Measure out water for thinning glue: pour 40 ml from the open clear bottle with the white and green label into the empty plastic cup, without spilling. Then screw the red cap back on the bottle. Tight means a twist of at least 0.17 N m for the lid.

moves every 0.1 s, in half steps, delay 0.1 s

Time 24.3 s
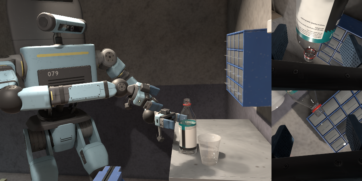C510 R525556513590537524497450587094e389539470 L548586525571503430570501572094e522594655

R503506499494498491500 L508512586510484540500
R503510499490498489500 L531516592512478551500
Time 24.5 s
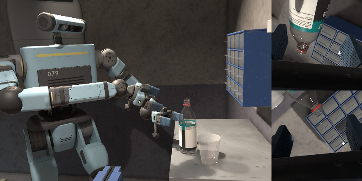C510 R526557514590536524496452588094e389540471 L547587534574513434566507575094e522592663

R503510499490498489500 L544518593513474556500e522456557
R504510501490498489500 L548520596511470560500e524452554
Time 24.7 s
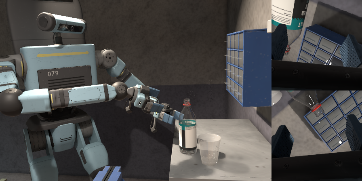C510 R526558513592533523493456589094e389542471 L551588545575531441557516581094e524588669

R506510499489498488500 L548518598510466561500e519452551
R504510501489498488500 L547518600510462561500e514456548
